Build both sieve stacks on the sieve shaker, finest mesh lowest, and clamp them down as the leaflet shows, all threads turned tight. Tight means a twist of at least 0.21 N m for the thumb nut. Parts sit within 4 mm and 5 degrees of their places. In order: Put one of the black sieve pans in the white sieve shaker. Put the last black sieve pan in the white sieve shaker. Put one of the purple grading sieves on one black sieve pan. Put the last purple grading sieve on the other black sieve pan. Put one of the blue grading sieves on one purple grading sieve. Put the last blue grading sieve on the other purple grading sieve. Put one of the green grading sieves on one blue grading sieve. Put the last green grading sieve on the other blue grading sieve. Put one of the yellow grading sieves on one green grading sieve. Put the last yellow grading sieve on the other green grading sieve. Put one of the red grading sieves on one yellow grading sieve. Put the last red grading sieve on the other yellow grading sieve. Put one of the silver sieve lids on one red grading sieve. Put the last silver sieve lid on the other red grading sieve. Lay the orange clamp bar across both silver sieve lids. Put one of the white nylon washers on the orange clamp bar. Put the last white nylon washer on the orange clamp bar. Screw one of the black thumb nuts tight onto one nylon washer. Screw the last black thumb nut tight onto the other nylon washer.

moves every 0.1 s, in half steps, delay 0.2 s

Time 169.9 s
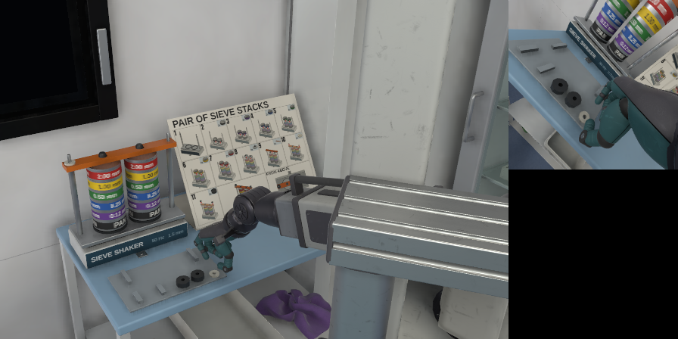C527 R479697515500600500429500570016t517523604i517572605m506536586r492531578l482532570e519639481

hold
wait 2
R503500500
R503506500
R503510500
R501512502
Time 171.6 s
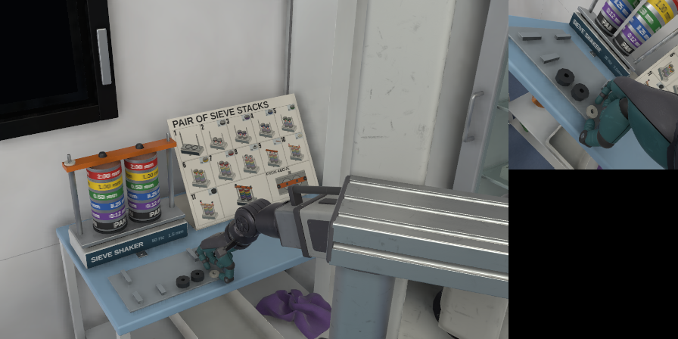C527 R480702515500600500429500571016t517523604i517573605m506536586r492531578l482532570e518644481

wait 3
Rt500503500i500497500
Rt500505500i500495500
hold
Rt500503500i500495500
Rt500502500i501495500
Rt500502500i501495499
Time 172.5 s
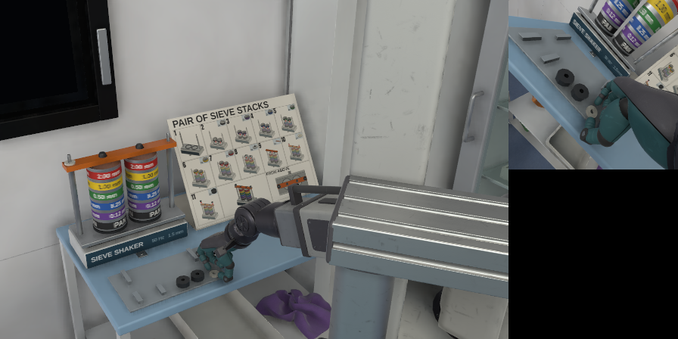C527 R480702515500600500429500571010t517527604i517569605m506536586r492531578l482532570e518644481

Rt500502500i501495499
Rt500503500i500495499
Rt500503500i500495499
R503500503t500500499i500499499l501500500
Rt501502498i501497498m500499496r500499496l501500497
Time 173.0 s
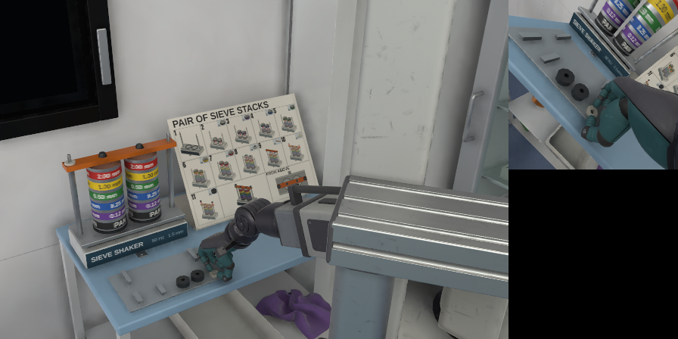C527 R480702515500600500429501571004t517530605i518562605m506536586r492531578l482532570e518644481

Rm501498496l502499496
Rt500504498i500496499m501498496r500499496l502499496
Rm500498496r500499496l502499496
R503502500t499504498m500498496r500499496l501499496
Ri501495498m500499496r500499496l501500497
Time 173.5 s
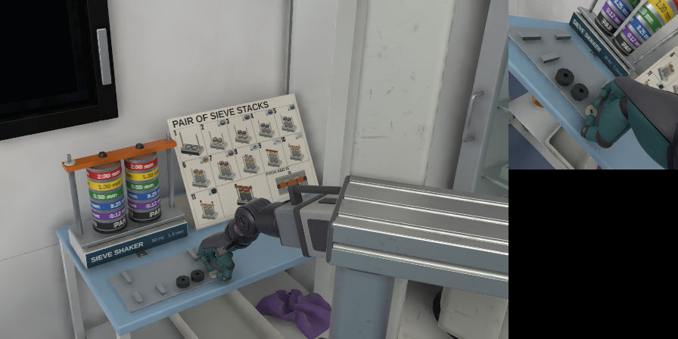C527 R480702515500600500429500570002t518531605i518562604m507534582r492530574l483531566e518644481

R501502502m500499496r500499496l501500498
Rm500499496r500499496l501500498
hold
Rm500500497r500500497l500501499
hold
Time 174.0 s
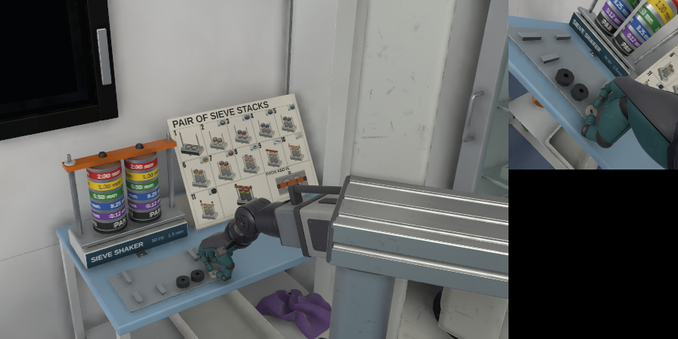C527 R480702515500600500429500570001t518531605i518562604m507532575r492528568l484530560e518644481

R501500502
R501496502r499500497
R503492500
R503486500
R501476502
R499464506
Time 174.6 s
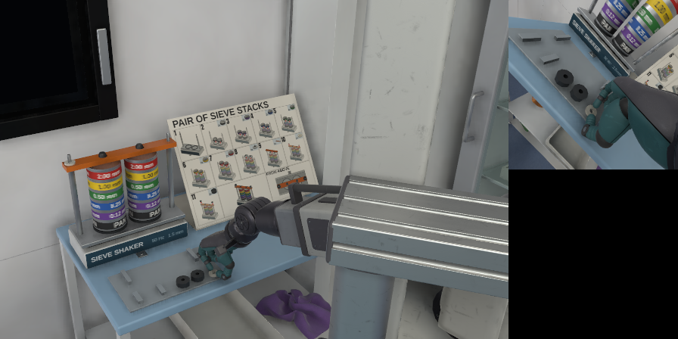C527 R480701515500600500429501571000t518532605i518562605m507532573r492529567l483531559e519643481

R497450515
R489434530
R480420545
R478414555
R476412559
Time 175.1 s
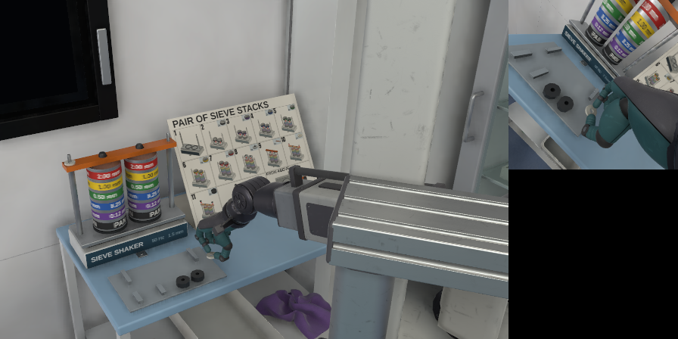C527 R477687520500600500429501571000t518532605i518562605m507532573r492529567l483531559e516631486

R475410560
R476410562501502502500
R476412562
R475412560
R473410561
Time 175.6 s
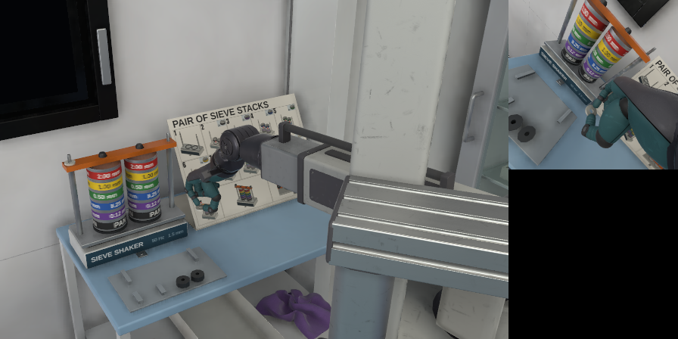C527 R470664536500600500430500571000t518532605i518562605m507532573r492529567l483531559e509613500

R474410563t498503498i501494497r500501498l501500500
R474412563
R471418566
R468424568
R465438571
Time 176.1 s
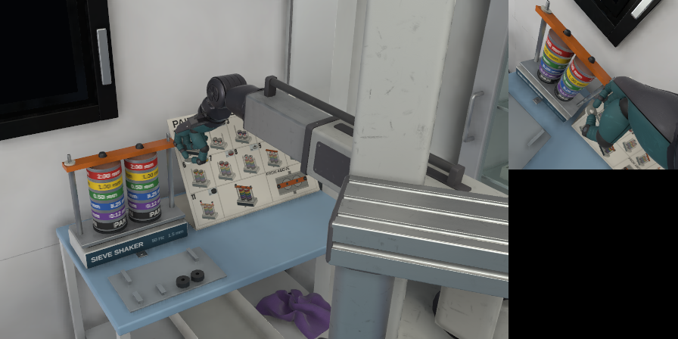C527 R463641551500600500430500571000t517532605i518562605m507532573r492529566l483531558e501594515

R465462571
R467484564
R474498550
R483504533
R493504516
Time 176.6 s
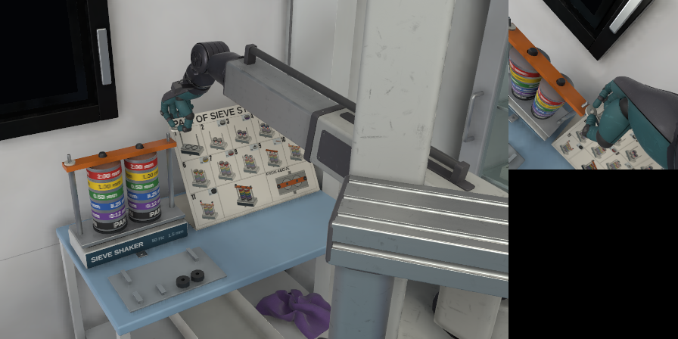C527 R453632568500600499430501571000t517532605i518562605m507532573r492529566l483531558e491586532

hold
hold
hold
hold
hold
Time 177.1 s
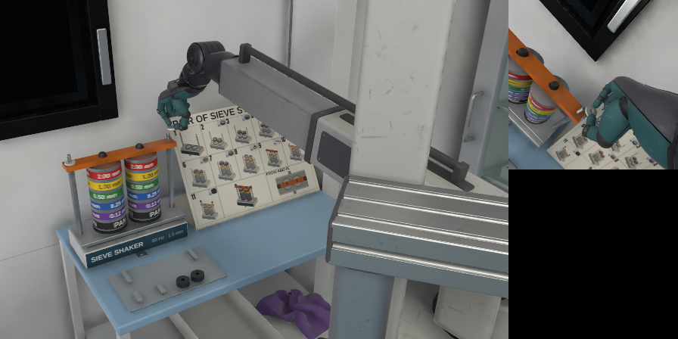C527 R452633570500600500430500571000t517532605i518562605m507532573r492529566l483531558e490586533

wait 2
R502500499
R499500496
R496502495
R493504495
R493506495
R495506497
R497508497
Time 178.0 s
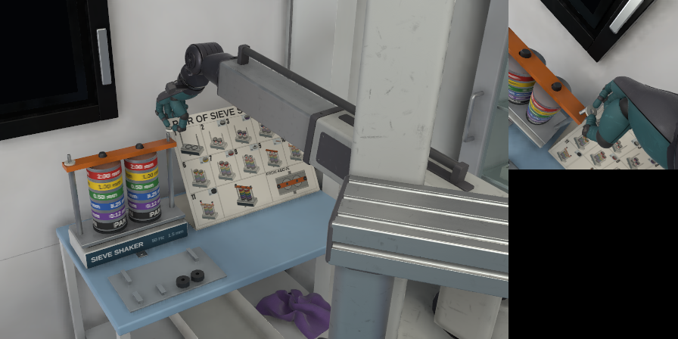C527 R451634568500600500430500571000t517532605i518562605m507532573r492529566l483531558e488587532

R500510500
R503510500
R503510500
R503512500
R503496500
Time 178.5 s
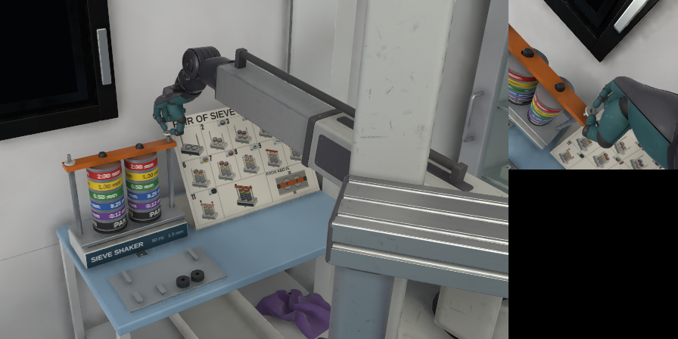C527 R450636568500600500430500571000t517532605i518562605m507532573r492529566l483531558e488589531

hold
hold
hold
hold
hold
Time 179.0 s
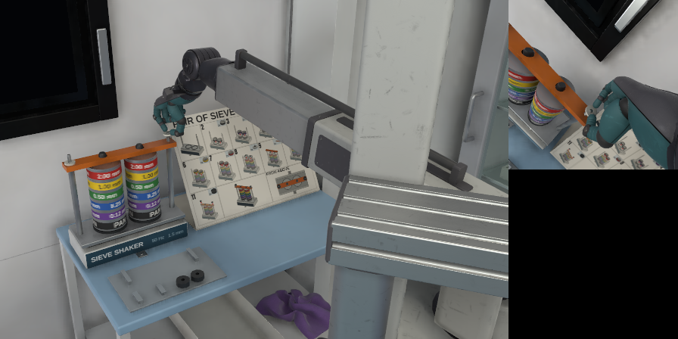C527 R450636568500600500430500571000t517532605i518562605m507532573r492529566l483531558e488589531

hold
R503496503
hold
R502496506
R502500506
R501504504
R503510503t500502498i501493496
R503512503
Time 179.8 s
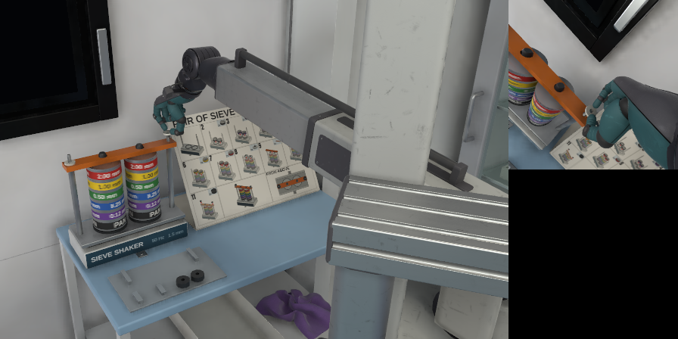C527 R450636568500600500430500571000t517532605i518562605m507532573r492529566l483531558e488589532

R503512503
R503510503
R504510502
R504510502
hold
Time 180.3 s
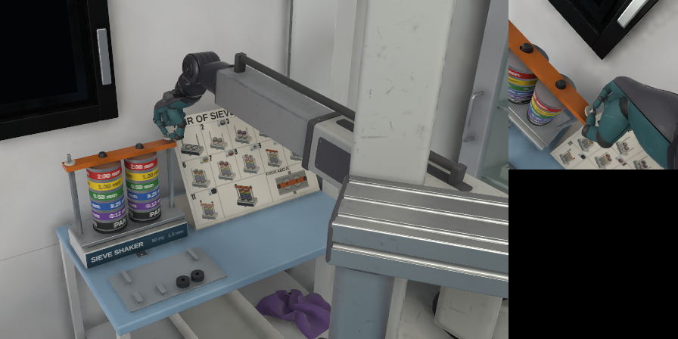C527 R450639568500600500430500571000t518531605i518561604m507532573r492529566l483531558e488592532

hold
Rt499503498i501494497
Rt500501499i501497499r500500499
R501498502t500499500i500501500r500500501l500500501
R501496502r499500500l499500500
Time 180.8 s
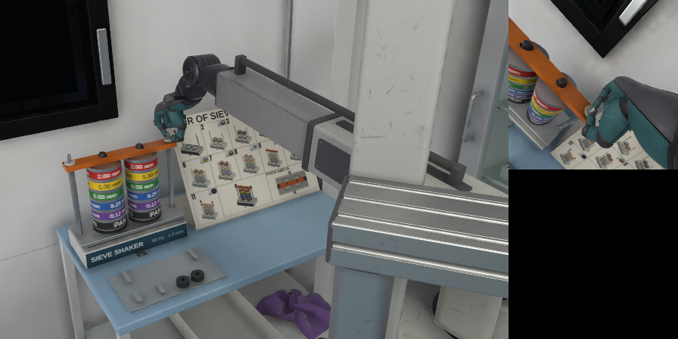C527 R450640568500600500430500571000t518531605i519561604m507532573r492529566l483531558e488592532

R501492502t500499500r500500499l501500500
R504484502t500497500i499504501m500501503r500500503l500500502
R504472502t500494500i499507501m500502506r500502505l501499506
R503466500t499492500i498510501r499501506
R501468502t499491501i499511500m500500507r499502505l500501507
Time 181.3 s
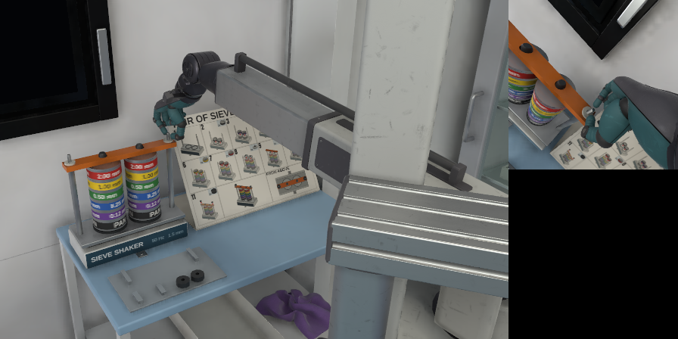C527 R450637569500600500430500571007t518528605i518566605m507533576r492530569l483530561e488590532

R501480502t499495501m500501506l500502506
Rt499498500m499502506r500501503
Rm499503504l500502504
Rr500500501l500501502
Rr500499501l500501502
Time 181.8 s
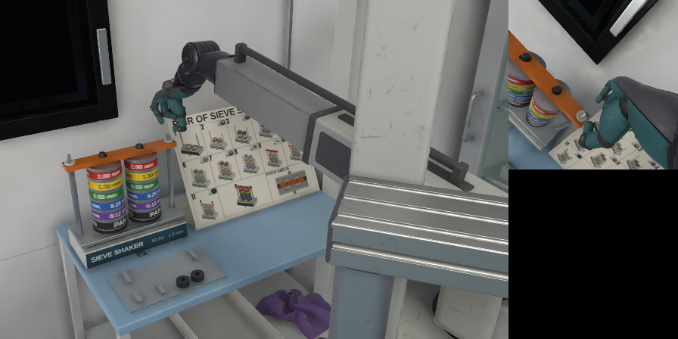C527 R450632569500600500430500571021t516520606i517577605m506536585r491532577l482532569e488586532

Rt501498503i500503505m500502504
Rt502491510i499512512m499513520
Rt501481515i502521514m499532533
Rt499476512i504522508m500551530
Rt498480506i506510502m501549517
Ri505505499m501536503
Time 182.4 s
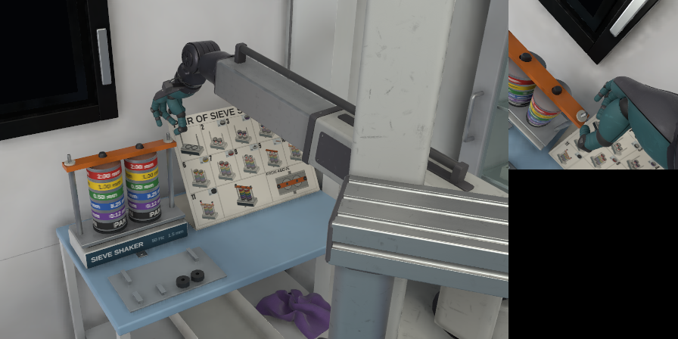C527 R450632569500600500430500571056t518506619i517595620m505558614r491531578l482532570e488586532

Rm501519499
Rt499499500
R503496500t499502500i501498501m500499500
R503484497t499505500i500495502m500493500
R504472489t500508500i500492503m500490500
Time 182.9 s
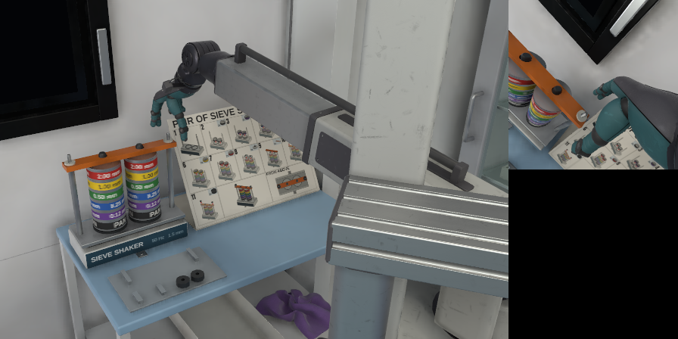C527 R450632569500600500430500571093t515490622i523603619m506605623r491531578l482532570e488586532

R503472463500498500500t500510500i500491503m500490500
R503484438t500510500i500490502m500490500
R506504420500496500500t500511500i500490502m500489500
R509522414500496500500t500510500i500489501m500489500
R514540410500496500500t500508500i500496500m500495500
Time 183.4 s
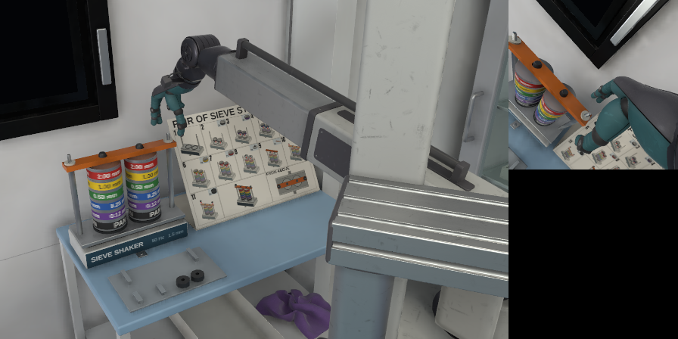C527 R450628559500600500429500570071t515504622i524590623m506590623r491531578l482532570e489583521

R518554412500496500500t500506500m500495500
R519564417499496498500t500505500i500499500
R521568422499496498500t500500499i500497500
R523570424498496501500t500501500
R524572423498496501500
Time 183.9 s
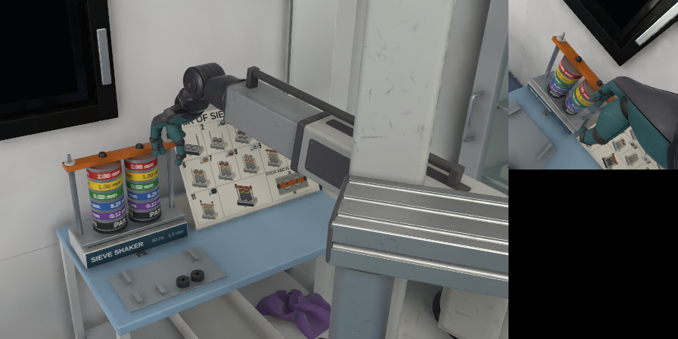C527 R453641536500600501426500568051t515515622i524582623m506580623r491531578l482532570e495595501

R523572424499494498500t499500500i500502500m500498499
R522574427499494498500t500505499i500499500m500496499r500499497l501500498
R522578430t500501500m501500500r499500500l500500501
R520582434498496501500t500502500i500499500m500499500r500500499l500500501
R518586443500496500500t500498500i500501500m500502500r500501501
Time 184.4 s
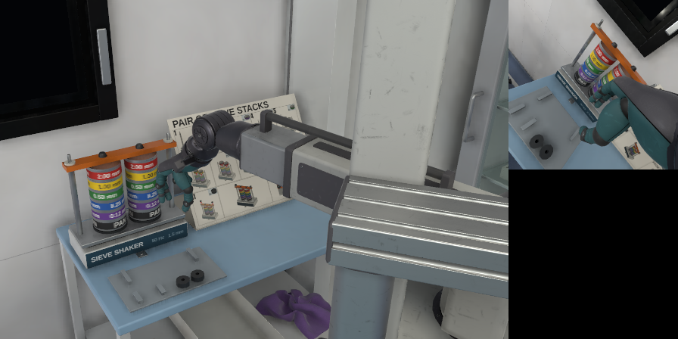C527 R459660517500600501424499565046t515517622i524581623m506577623r491531577l482532569e502612483

R514592454500494500500t500499500m500501500
R511590470i500499500m500502500
R507582484m500501500
R505564493497498500500
R503546497
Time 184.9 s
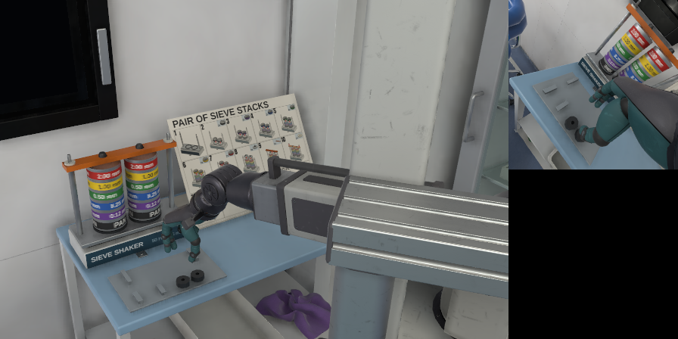C527 R462683504500600501422499562048t515516622i523580623m506579623r491532578l481532570e506630474

R503524500
hold
hold
hold
hold
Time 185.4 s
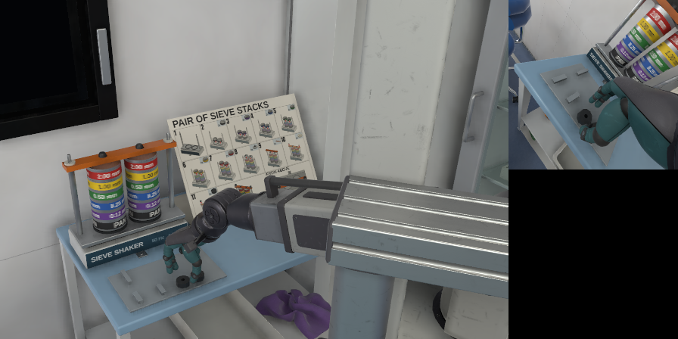C527 R462692504500600500421500561048t515516622i523579623m506579623r491532578l481532570e506636475

R503512503
R501526504
R501528504
R503522503
R504512502
hold
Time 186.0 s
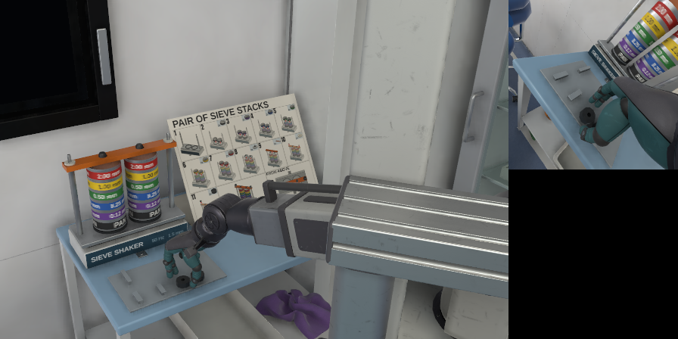C527 R462696504500600500421500561048t515516622i523579623m506579623r491532578l481532570e505640475

hold
Rt500501500i500501500m500499500
Rt500505500i500497500m500495500
Rt500508500i500494500m500492500
Rt500510500i500491500m500490500
Rt500509500i500490500m500489500
Rt500509500i500489500m500489500
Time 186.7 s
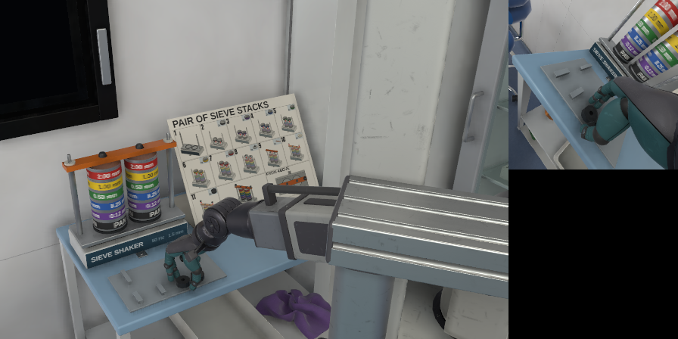C527 R462698504500600500421500561037t515522622i523575623m506573623r491532578l481532570e505640475

Ri500489499m500495500
Rt500502499i500497500m500499499
Rt501508497i499497499m500497498r500499497l501500498
Rt502513496i499496499m500496498r500499496l502499496
R501496502t501510497i499496499r500499496
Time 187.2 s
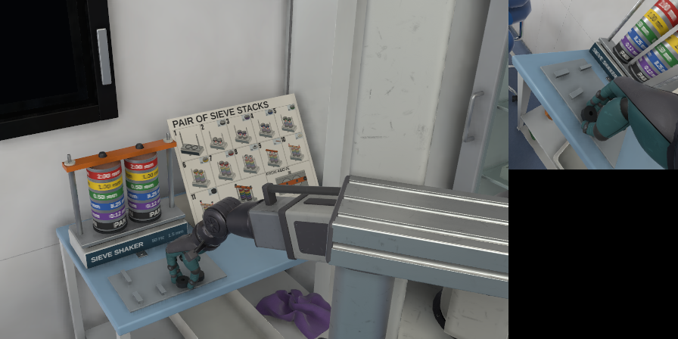C527 R462697504500600500421500561026t515525623i524567623m506566623r491532578l481532570e505640475

R501480502i499495499r500499496l502499496
R498458501r500499496l502499496
R488436505r500499496l501499496
R475422510r500499496l501499496
R462414516500502500500r500499496
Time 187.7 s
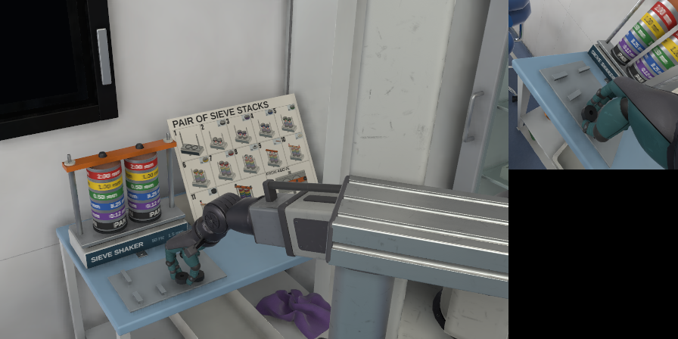C527 R462692504500600500421500561025t515527622i524567623m506566623r492530573l484530563e504634475

R449412519r500499496l501500498
R441414523t501510497i499494499r500499496l500501498
R438416526t501511497m500495498r500500496
R435418525r500500496l500501499
R434418524501502502500l500501499
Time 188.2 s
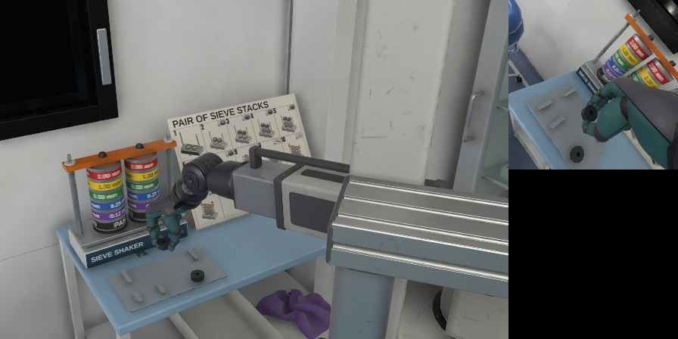C527 R449670509501600500422500562025t515527622i523567623m506566623r492529568l483530559e492616480

R434420527r500500497
R433422532
R433426535
R433428538t501512496i500493498r500500498
R432432543500502500500
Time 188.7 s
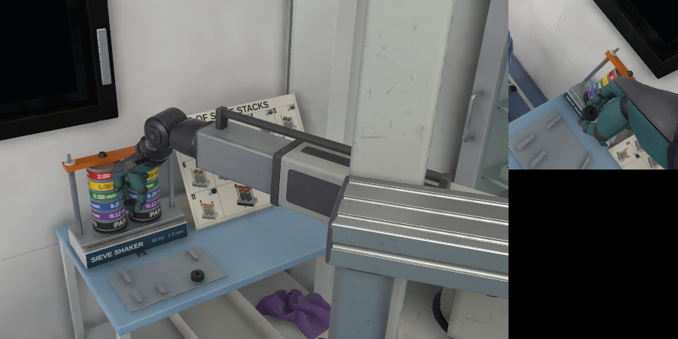C527 R431650516501600501422500563024t515527622i523567623m507566623r492529565l483531557e474599488

R429434549i499493499m499494498
R430440553
R432444556500502503500
R438454554
R444464549
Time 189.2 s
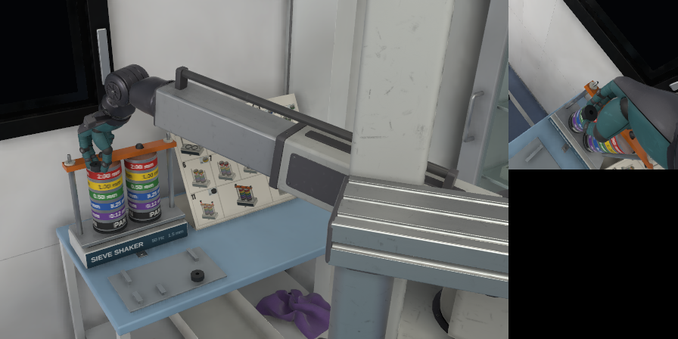C527 R412633527501600500423501564024t515527622i524567623m506566623r492529564l483531556e455585500

R460484536501500502500
R476500525
R492504512
hold
hold
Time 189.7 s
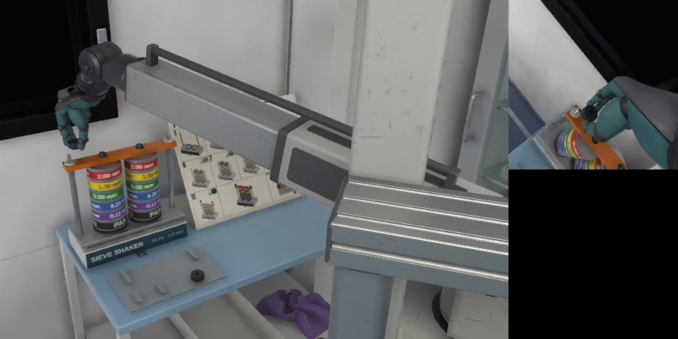C527 R401628537501600500423500564024t515527622i524567623m506565623r492529564l483531556e445581508

R503500500
R499502498
R496502495
R495502494
R495502494
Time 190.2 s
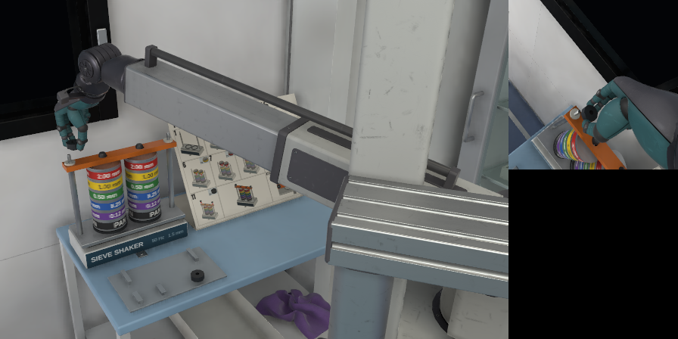C527 R400628537500600500423500564024t515527622i524567623m506565623r492529564l483531556e444582507

R495502494
R495504494
R497506497
R500508500
R501510502
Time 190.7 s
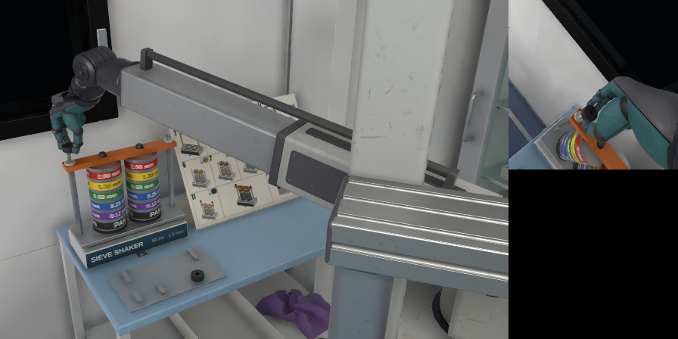C527 R398630535500600500423500564024t515527622i524567623m506565623r492529564l483531556e443583506

R503510500t500511497
R503510500
R503510500
R503510500
R504510502
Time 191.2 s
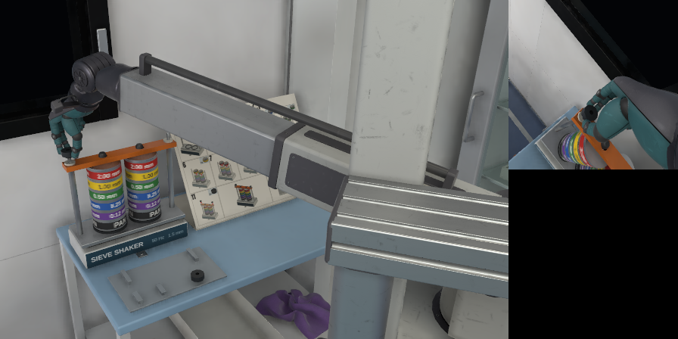C527 R398633535500600500423500564024t515527622i524567623m506566623r492529564l483531556e443586505

R504508502
R503504500
R503498500
hold
hold
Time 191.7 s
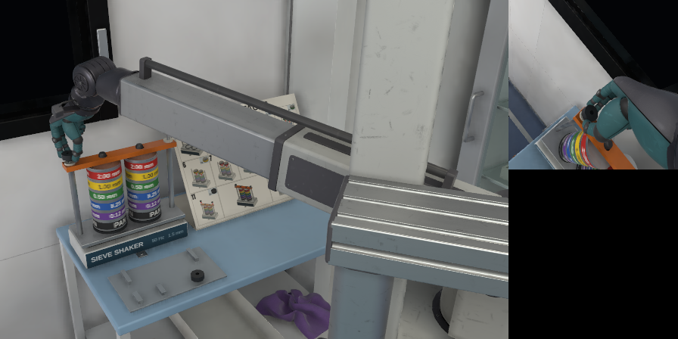C527 R398634535500600501423500564024t515527622i524567623m506566623r492529564l483531556e443587506

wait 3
R503500500500528500500
R503500500500556500500
R503500500500570500500
R503500500500568500500
R503500500500544500500
